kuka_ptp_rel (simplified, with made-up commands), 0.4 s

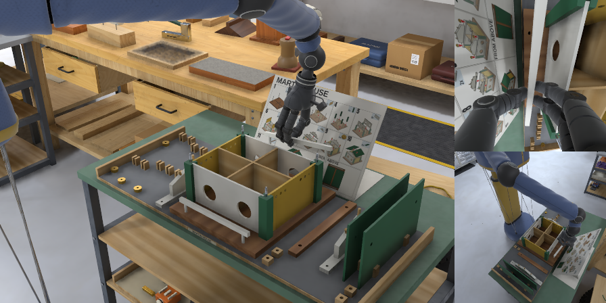R joints 89 27 -121 58 -63 27 -57, 924 -306 161, -14 15 -98, -99 -4 14, 6, tips 0 -14 176, 15 14 178, -15 14 178. Torso joints 885. Base. Camera -241 -1312 968, 58 65 -49, 73 -68 -3

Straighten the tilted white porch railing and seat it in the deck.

PTP_REL {A1 -3.40, A2 0.24, A3 1.60, A4 -2.89, A5 3.52, A6 4.52, A7 -3.79}
GRIP(0.0)
